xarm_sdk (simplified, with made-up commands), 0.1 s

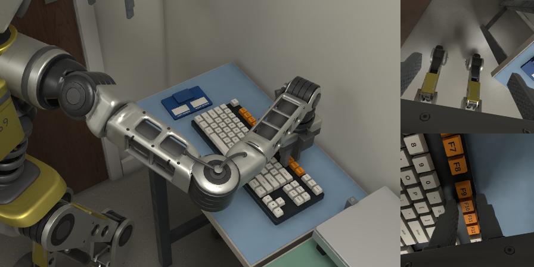R 309 -567 38, 1 0 -100, 89 -46 1, 24. L 404 -3 206, 0 0 -100, 0 -100 0, 110. Base. Camera -493 -780 1025, 58 33 -75, 50 -87 0
right.set_servo_cartesian([308.9, -566.9, 37.7, 179.7, 0.0, 62.9])
right.set_gripper_position(188)
left.set_servo_cartesian([403.6, -3.3, 206.2, -180.0, 0.0, 0.0])
left.set_gripper_position(850)
base.move(0.0, 0.0, 0.0)

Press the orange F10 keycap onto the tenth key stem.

right.set_servo_cartesian([308.9, -566.9, 42.2, 179.9, -0.1, 62.9])
right.set_gripper_position(242)
left.set_servo_cartesian([403.6, -3.4, 205.8, -180.0, 0.0, 0.0])
